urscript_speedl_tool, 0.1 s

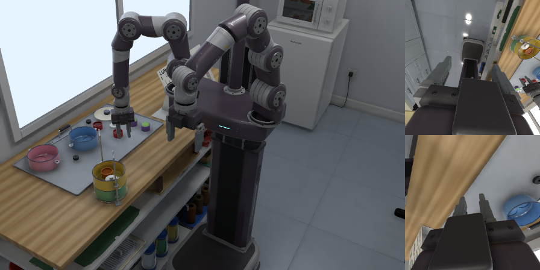R -301 1056 1534, 0 100 -1, -96 0 -29, 32. L -26 787 1114, 0 100 0, -86 0 51, 94. Base. Camera 1174, 2 56 83, 100 -4 0

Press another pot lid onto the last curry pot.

speedl(in_tool([-0.282, 0.026, 0.037, -0.01, 0.01, 0.11]), a=5) # right
rq_move(169) # right
speedl(in_tool([0.000, 0.000, 0.000, 0.00, 0.00, 0.00]), a=5) # left
rq_move(0) # left
set_base([0.000, 0.000, 0.00])
